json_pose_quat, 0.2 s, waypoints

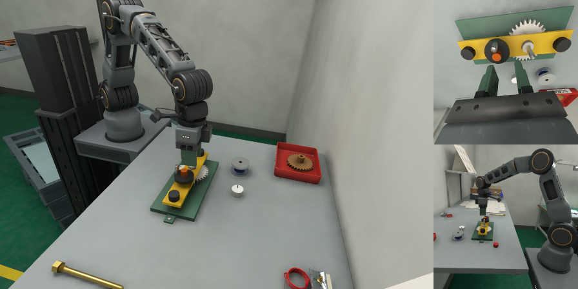R 445 -262 120, -1 0 -100, -8 100 0, 34. Base. Camera 621 -750 482, -19 83 -53, 97 25 5
{"arm": {"position": [0.445, -0.262, 0.120], "rotation": [0.005, 0.042, -0.999, 0.001], "gripper": 0.034}, "base": [0.000, 0.000, 0.000]}

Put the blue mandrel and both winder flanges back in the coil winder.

{"arm": {"position": [0.469, -0.235, 0.115], "rotation": [0.004, 0.116, -0.993, 0.002], "gripper": 0.071}}
